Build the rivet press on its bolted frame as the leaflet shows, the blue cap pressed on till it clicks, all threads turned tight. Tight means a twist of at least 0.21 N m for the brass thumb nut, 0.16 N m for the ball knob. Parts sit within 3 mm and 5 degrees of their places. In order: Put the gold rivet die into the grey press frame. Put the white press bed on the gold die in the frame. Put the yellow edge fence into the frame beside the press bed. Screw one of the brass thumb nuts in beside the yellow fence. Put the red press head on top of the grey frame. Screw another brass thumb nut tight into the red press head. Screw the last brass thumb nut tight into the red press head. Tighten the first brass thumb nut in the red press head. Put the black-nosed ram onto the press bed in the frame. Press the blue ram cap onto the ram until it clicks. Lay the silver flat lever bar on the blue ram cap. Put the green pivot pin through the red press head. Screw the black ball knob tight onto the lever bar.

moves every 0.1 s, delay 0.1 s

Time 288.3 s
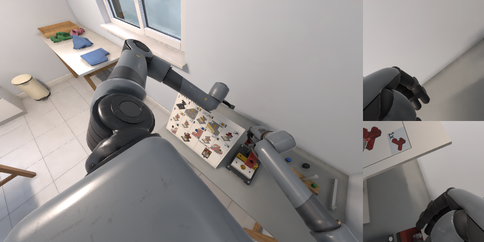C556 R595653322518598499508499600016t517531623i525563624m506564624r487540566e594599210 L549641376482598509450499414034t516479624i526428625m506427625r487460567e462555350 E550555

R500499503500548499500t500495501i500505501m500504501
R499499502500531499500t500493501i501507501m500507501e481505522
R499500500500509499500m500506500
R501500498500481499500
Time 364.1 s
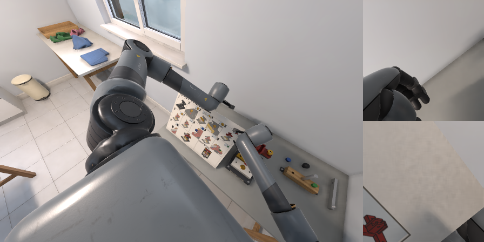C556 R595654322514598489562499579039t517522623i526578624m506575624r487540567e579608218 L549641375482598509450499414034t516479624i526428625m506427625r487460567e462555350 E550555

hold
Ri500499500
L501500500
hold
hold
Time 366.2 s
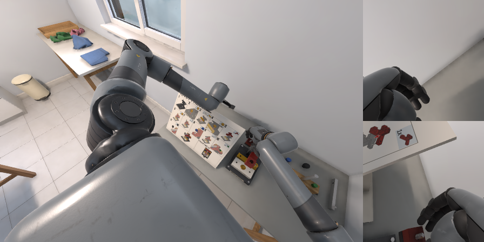C556 R595654322518598502493499600031t517523623i526571624m506571624r487540567e594599208 L549641376482598509450499414034t516479624i526428625m506427625r487460567e462555350 E550555

Rt500510500i499489500m500489500
Ri499489500m500489500
Rt501506499i500497499m500497499
Rt502518494i499491497m500491496r500500497
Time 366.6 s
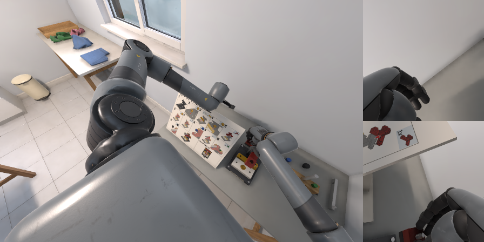C556 R595654322518598502493499600012t517532623i525561625m506561625r487540567e594599208 L549641376482598509450499414034t516479624i526428625m506427625r487460567e463555350 E550555

Rt504530487i499485494m500486493
Rt504532484i499483493m500484492r500500497
Rm500489495r500500497
Rt503524487i499489495m500491496r500500497
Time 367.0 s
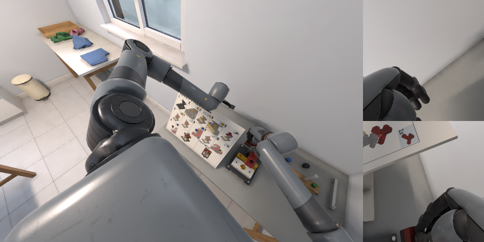C556 R595654322518598502493499600000t518543621i524554622m506552621r487540564e594599208 L549641376482598510450499414034t516479624i526428625m506427625r487460567e462555350 E550555

Rt502520490i499490496m500492497r500500497
Rt502516493i499492498m500494498r500500497
Rt501512495i500495499m500496499
Rt500508497i500498499m500498499r500501497
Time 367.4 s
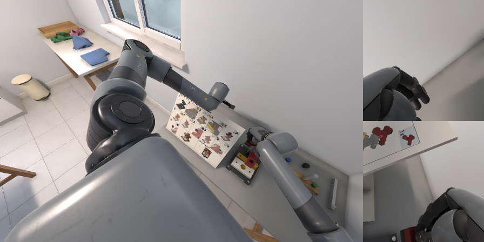C556 R595654322518598502493499600000t518544620i524553622m506552622r487541560e594599208 L549641376482598510450499414034t516479624i526428625m506427625r487460567e463555350 E550555

R501500502t500504499i500501500m500501500
R501500502500501500500t499499500i500503501m500503501r500501498
R501500502500505500500t499498500i500503501r500501499
R500500502500510500500t499498500i500503501m500503501
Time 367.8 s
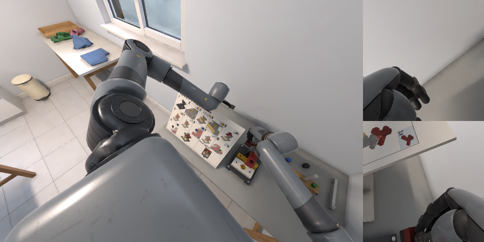C556 R595654322518598502494499600000t518542621i524554623m506553622r487542557e594599208 L549641376482598510450499414034t516479624i526428625m506427625r487460567e463555350 E550555

R500501502500512500500t500502500i500501500m500501501
R500501501500512500500t500507498i500497499m500498499
R500500501500512499500t501512496i500495498m500495498
R500500501500512499500
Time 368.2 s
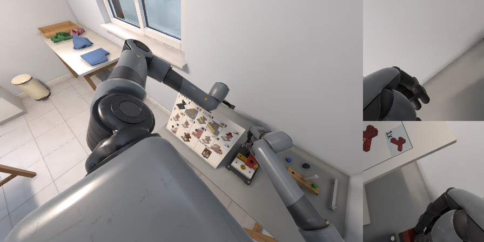C556 R595654322517599499510499600000t518539622i524556623m506555623r487542557e590602209 L549641376482598509450499414034t516479624i526428625m506427625r487460567e463555350 E550555

R500500501500508500500t501510496
Rt501508497i500498500
Rm500496499 L500500500
Rt501507498i500499500m500497499
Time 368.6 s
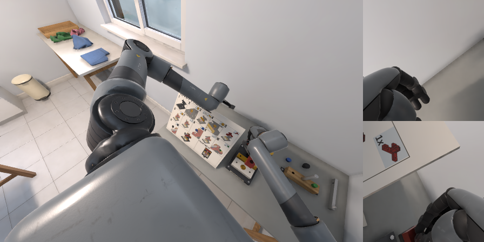C556 R595654322517598497522500598000t517540622i524554623m506554623r487542557e588604210 L549641375482598509449499414034t516479624i526428625m506427625r487460567e463555350 E550555

Rt501506498
R500500501500504500500t501504499i500501500m500498499
R500500501500508500500t501503499m500499499
R500500501500507500500t501502500i500502501
Rt501502500m500499500
